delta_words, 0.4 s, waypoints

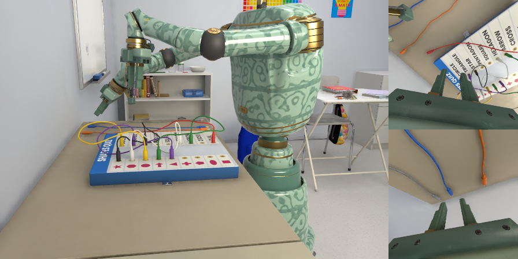R -392 286 1328, -62 78 8, -10 2 -99, 30. L -205 147 1132, -6 99 -9, 75 -1 -66, 30. Base. Camera 359, 0 26 97, 100 -1 0

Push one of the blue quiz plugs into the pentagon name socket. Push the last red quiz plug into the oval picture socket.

R left 36 down 27 away 20 ccw 6 tipleft 5 L left 41 down 44 away 18 tipnear 9 cw 19 tipleft 11 B500500500
